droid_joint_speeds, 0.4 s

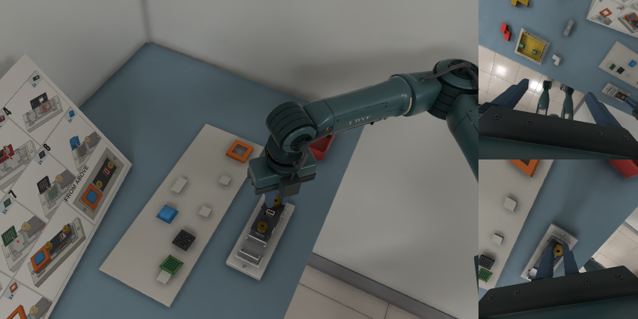R joints 75 77 -75 113 -93 92 94, 391 -368 56, 0 0 -100, -85 -52 0, 18. L joints 135 11 -119 62 -44 97 -139, 507 88 329, 0 0 -100, 0 -100 0, 110. Torso joints 381. Base. Camera 393 62 739, 10 -59 -80, -98 -22 4

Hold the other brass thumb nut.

[0.07, 0.01, -0.08, 0.00, 0.02, -0.02, 2.06, 1.00, 0.00, 0.00, 0.00, -0.01, 0.00, 0.01, 0.00, 0.00, -0.002, 0.000, 0.000, 0.000]
